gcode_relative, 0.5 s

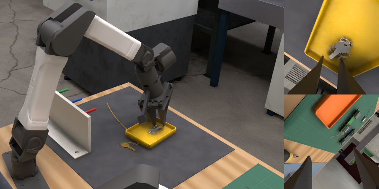R 302 -341 110, 68 37 -63, 6 83 55, 75. L 477 300 26, 42 -2 -91, -53 80 -26, 29. Camera -124 -512 697, 48 73 -50, 85 -52 6

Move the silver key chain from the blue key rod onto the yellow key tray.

T2 G91 G1 X-0.1 Y2.0 Z96.7 A0.4 B2.4 C0.5 S74.7
